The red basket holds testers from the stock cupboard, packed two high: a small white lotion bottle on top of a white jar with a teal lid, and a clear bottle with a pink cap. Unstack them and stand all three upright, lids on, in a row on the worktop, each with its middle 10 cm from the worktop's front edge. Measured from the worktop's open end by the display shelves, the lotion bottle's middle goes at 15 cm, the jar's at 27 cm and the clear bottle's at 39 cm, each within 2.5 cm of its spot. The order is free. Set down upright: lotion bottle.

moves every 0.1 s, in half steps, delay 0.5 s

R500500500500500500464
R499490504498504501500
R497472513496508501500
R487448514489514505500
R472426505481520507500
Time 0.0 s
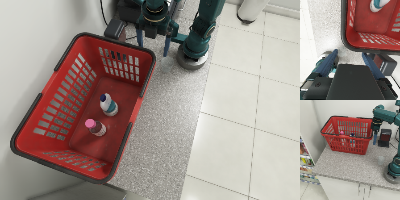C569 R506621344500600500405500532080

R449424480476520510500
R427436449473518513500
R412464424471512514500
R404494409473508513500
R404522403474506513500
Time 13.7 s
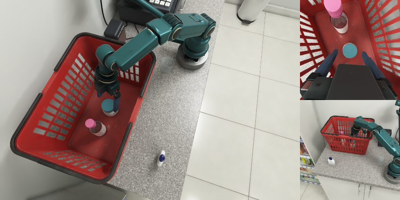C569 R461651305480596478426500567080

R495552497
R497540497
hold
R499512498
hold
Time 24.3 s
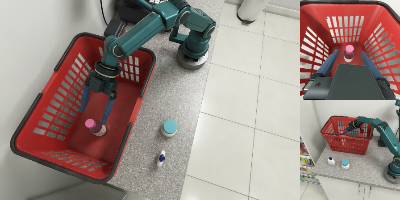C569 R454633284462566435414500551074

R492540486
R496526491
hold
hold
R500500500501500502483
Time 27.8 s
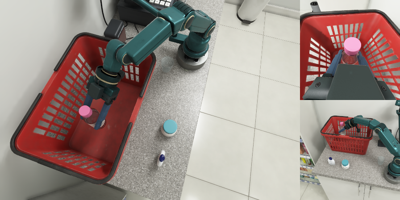C569 R457620281455566440420499560046

R604408535500534500500
R618428533500536500500
R628456533498536499500
R635486533498536499500
R631522536500538500500
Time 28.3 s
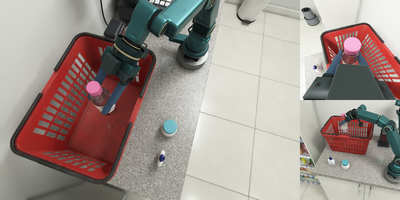C569 R471595287444566449432500574046

R623552536500538500500
R607582538500536500500
R593604540500534500500
R579620541500530500500
R567630542502530499500
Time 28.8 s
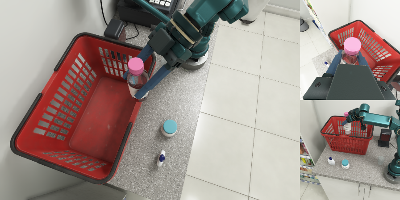C569 R496587293434566464453500588046

R557636543501528498500
R549640543501526498500
R544640542499524498500
R539640539499522498500
R534634536499520498500
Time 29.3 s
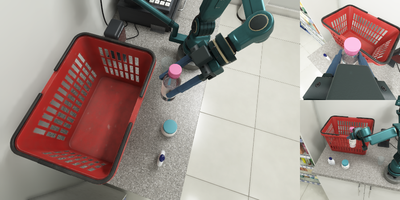C569 R515606300426565480474500596046

R527628532499516498500
R521612524499512498500
R515596517501508498500
R509572510
R504552507
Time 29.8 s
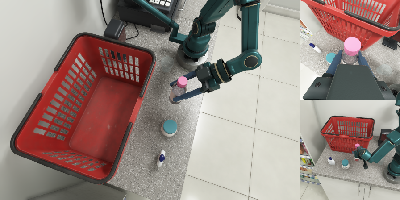C569 R523634308424565492490500599046

R503530503499502498500
hold
R500506500
R500504500
hold
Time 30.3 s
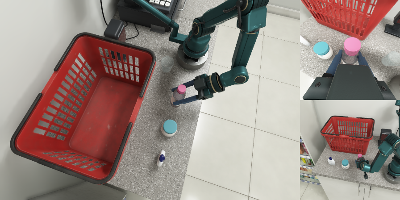C569 R526652311424565496495500600046

hold
R500504500499500498528
hold
R500502500500500500500
R500500500
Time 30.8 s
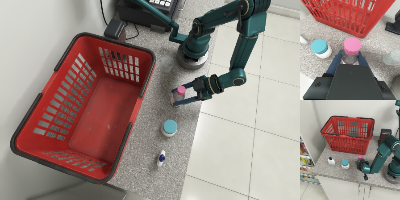C569 R526654312424565497496500600046

R506492500500500500506
R515480500
R529462499
R541444500
R550428501
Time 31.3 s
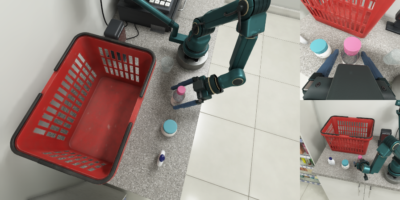C569 R526654312425566497496500600074

R557414504
R557412506
R553414505
R545424505
R536436503
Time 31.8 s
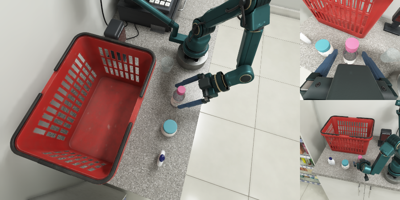C569 R531648311425566497496500600080

R525452502
hold
hold
hold
hold
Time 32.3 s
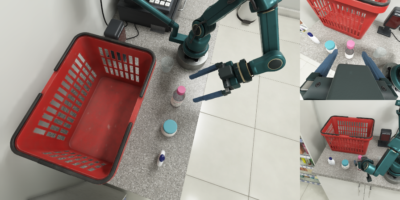C569 R542630312425566497496500600080

hold
R500500500
hold
hold
hold
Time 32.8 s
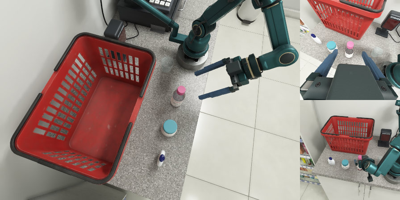C569 R544627312425566497496500600080

hold
hold
hold
hold
hold
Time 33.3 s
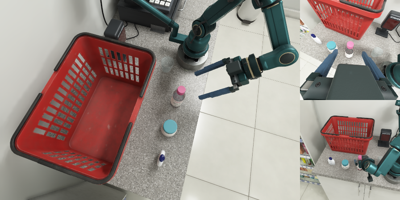C569 R544627312425566497496500600080

hold
hold
hold
hold
hold
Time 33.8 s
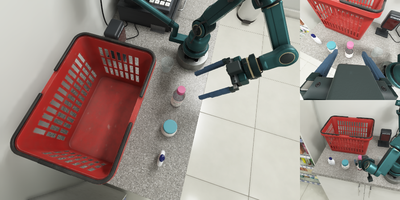C569 R544627312425566497496500600080

done
